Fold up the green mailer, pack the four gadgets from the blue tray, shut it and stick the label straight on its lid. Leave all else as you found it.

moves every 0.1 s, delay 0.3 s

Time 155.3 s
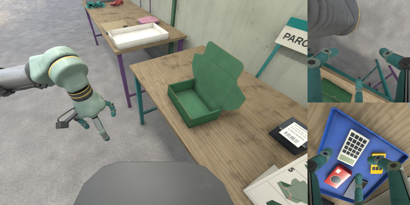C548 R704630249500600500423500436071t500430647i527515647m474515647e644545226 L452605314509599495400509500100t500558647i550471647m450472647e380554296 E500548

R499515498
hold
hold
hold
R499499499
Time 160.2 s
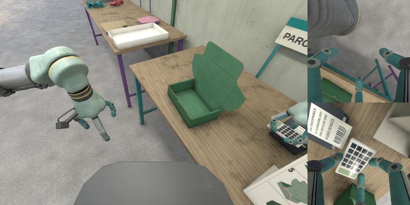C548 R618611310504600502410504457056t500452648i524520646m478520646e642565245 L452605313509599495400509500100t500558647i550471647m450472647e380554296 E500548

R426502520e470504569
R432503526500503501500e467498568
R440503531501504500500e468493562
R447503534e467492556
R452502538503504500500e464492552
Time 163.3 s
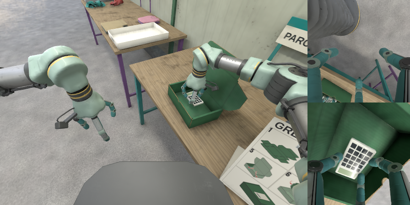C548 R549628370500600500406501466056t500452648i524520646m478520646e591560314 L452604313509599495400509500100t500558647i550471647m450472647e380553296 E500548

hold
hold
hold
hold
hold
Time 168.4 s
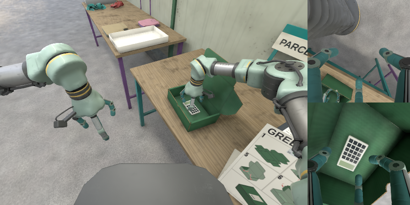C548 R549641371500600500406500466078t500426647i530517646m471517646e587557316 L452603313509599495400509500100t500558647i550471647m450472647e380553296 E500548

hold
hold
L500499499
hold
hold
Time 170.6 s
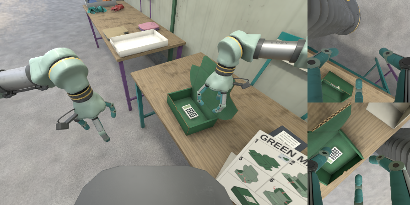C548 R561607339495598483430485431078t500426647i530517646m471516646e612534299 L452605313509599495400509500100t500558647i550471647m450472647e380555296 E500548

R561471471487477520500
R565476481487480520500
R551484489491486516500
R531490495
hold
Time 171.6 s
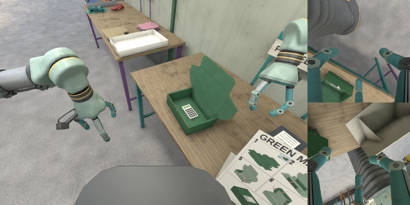C548 R591590321476586455477450416078t500426647i530517646m471516646e626529280 L452605313509599495400509500100t500558647i550471647m450472647e380555296 E500548

B505503479
B508506462
B511508447
B514509436
B516510428
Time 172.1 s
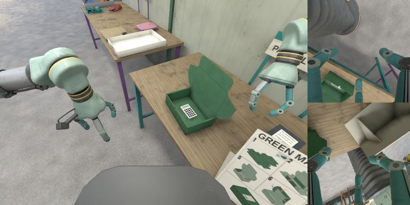C548 R591589321477586455477450416078t500426647i530517646m471516646e626529281 L452605313509599495400509500100t500558647i550471647m450472647e380555296 E500548

B517510423
B517510421
B516510424
B514510431
B512508441
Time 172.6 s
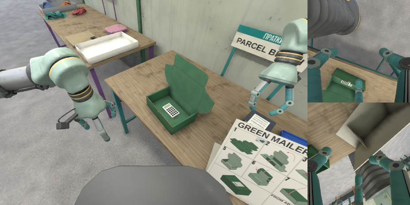C548 R591590321477586455477450416078t500426647i530517646m471516646e628529278 L452605313509599495400509500100t500558647i550471647m450472647e382555300 E500548

B510506454
B507504469
B503502485
hold
hold
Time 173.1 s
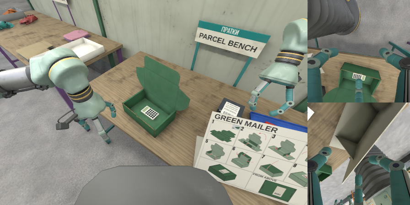C548 R591590321476586455477450416078t500426647i530517646m471516646e627529280 L452605313509599495400509500100t500558647i550471647m450472647e380555296 E500548

hold
hold
hold
R499507494
R498515487499501500500
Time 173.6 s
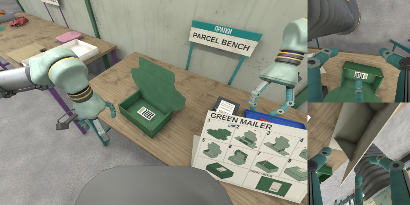C548 R591589321476586455477451416078t500426647i530517646m471516646e627529280 L452605313509599495400509500100t500558647i550471647m450472647e380555296 E500548

R497522483
R495523483
R494522486
R494521488
R494518491
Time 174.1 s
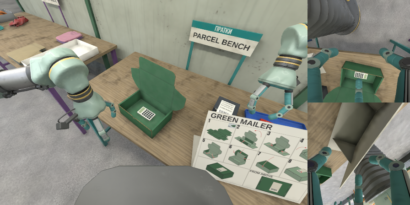C548 R591593319476586455477450417078t500426647i530517646m471516646e628531279 L452605313509599495400509500100t500558647i550471647m450472647e380555296 E500548

R496515493
R497509496
hold
hold
R499499498
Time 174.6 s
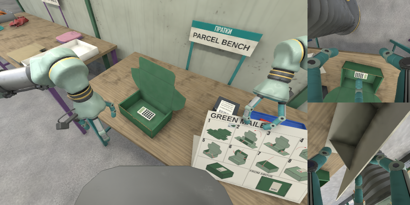C548 R589601315476586455477450417078t500426647i530517646m471516646e630536277 L452605313509599495400509500100t500558647i550471647m450472647e380555296 E500548

hold
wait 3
Rt500519502
Rt500526503
Rt500524502
Rt500525498
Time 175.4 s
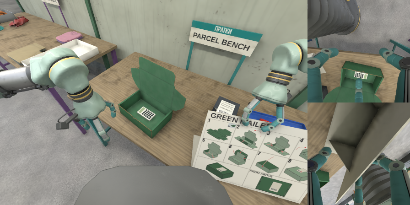C548 R589603314476586455477450417078t500426647i530517646m471517646e630537277 L452605313509599495400509500100t500558647i550471647m450472647e380555296 E500548

Rt500523497
Rt500520497
Rt500516498
Rt500515497
Rt500515496
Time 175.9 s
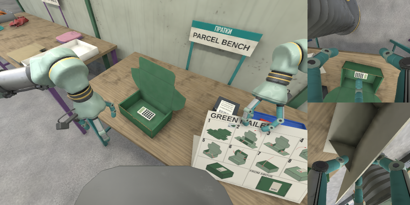C548 R589603314476586455477450417050t500469647i530517646m471517646e630537277 L452605313509599495400509500100t500558647i550471647m450472647e380555296 E500548

Rt500515495
Rt500514495
Rt500514495
Rt500512495
Rt500511495
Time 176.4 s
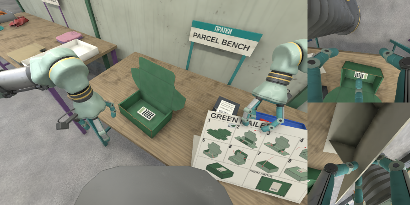C548 R589603314476586455477450417034t500493642i530517646m471517646e630537277 L452605313509599495400509500100t500558647i550471647m450472647e380555296 E500548

Rt500512496m500500501
Rt500511496i500498501m500498501
Rt500514490i499495501m501495501
Rt500507494i499492500m501492500
Rt500499499i499489499m501488499
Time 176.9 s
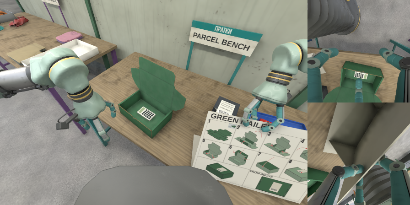C548 R589603314476586455477450417035t500505641i530520647m470520647e630537277 L452605313509599495400509500100t500558647i550471647m450472647e380555296 E500548

R498498499t500491502i498486497m501486497
hold
R498499498
Rt500510494i500509500m501509500
Rt500514492i500514501m500514501
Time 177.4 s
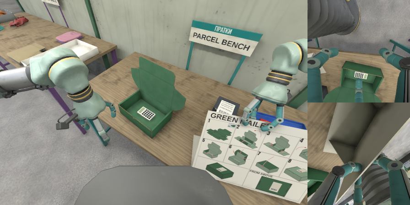C548 R589603314476586454477449417028t500498643i530513647m470513647e630537277 L452605313509599495400509500100t500558647i550471647m450472647e380555296 E500548

Rt500516490i502514501m498515501
Rt500517487i502510500m498511500
Rt500517484i501500501m498502501
Rt500514484i501489500m499490500
Rt500510488i497484499m502485500
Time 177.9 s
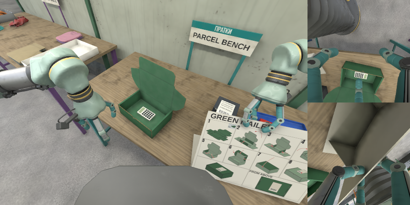C548 R589603314476586455477450417042t500509636i530525647m470525647e630537277 L452605313509599495400509500100t500558647i550471647m450472647e380555296 E500548

hold
Rt500509489
Ri497486499
R499499499501500499500
hold
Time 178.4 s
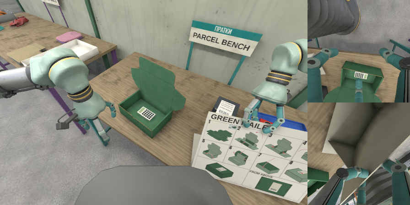C548 R589603314476586454477449417048t500515631i530528647m470528647e630537277 L452605313509599495400509500100t500558647i550471647m450472647e380555296 E500548

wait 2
R504499495501501500500
R509499492501503500500
R515499487501505500500
R520499484501507499500
R524499481501508499500
R527499480501510499500
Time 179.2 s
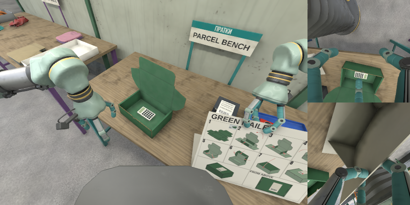C548 R589603314476586455476449417048t500515630i530527647m470527647e631537276 L452605313509599495400509500100t500558647i550471647m450472647e380555296 E500548

R528499478500510500500
R529499477500511500500
R529499477500510500500
R529499477500510500500
R527499478501510499500
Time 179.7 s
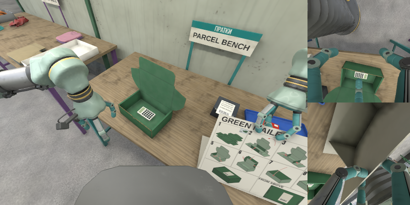C548 R597603308472586457468450420046t500513631i530527647m470527648e637540266 L452605313509599495400509500100t500558647i550471647m450472647e380555296 E500548

R525499479501509499500
R521498481501508499500
R517499485500506499500
R511499490
hold
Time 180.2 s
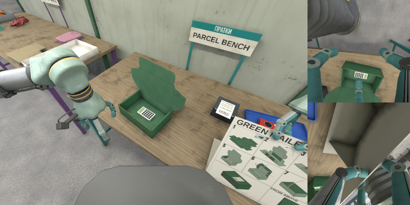C548 R609603300466586462457450425047t500514631i530527647m470527648e641544252 L452605313509599495400509500100t500558647i550471647m450472647e380555296 E500548

hold
R500498498501501500500
hold
hold
Rt500493508
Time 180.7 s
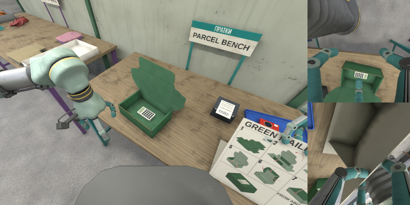C548 R613603296464586463453449428047t500514631i530527647m470527648e643546248 L452605313509599495400509500100t500558647i550471647m450472647e380555296 E500548

Rt500478516i495484498m505484498
Rt500483512
Rt500484507i497490498m504490498
Rt500477508i498495499
R499499499t500474508i499497499
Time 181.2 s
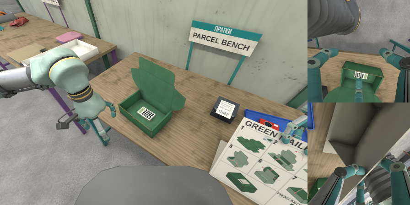C548 R614603296463586464452449428033t500503640i529519647m470520647e643547247 L452605313509599495400509500100t500558647i550471647m450472647e380555296 E500548

Rt500476505
Rt500478502
Rt500477501
Rt500477499
Rt500477497
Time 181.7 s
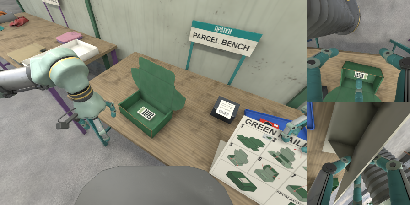C548 R614603296463586464452450428042t500469653i526510645m474511646e643547247 L452605313509599495400509500100t500558647i550471647m450472647e380555296 E500548

Rt500478495
Rt500478494
Rt500480493
R499497499t500486494
R501492501
